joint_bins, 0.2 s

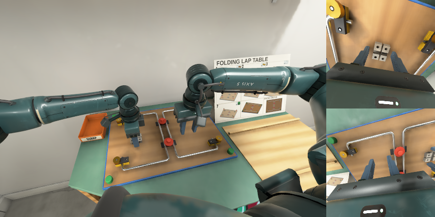R joints 92 58 -92 126 -89 89 -107, 360 -213 105, -1 0 -100, 9 100 0, 36. L joints 88 9 -101 85 90 -78 -19, 447 -21 30, -1 0 -100, 100 -10 -1, 62. Torso joints 336. Base. Head -19 41. Camera 109 -27 471, 71 -24 -66, -32 -95 0

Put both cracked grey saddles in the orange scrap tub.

128 128 128 128 128 128 128 83 126 128 127 127 127 129 128 78 129 128 128 128 128 128
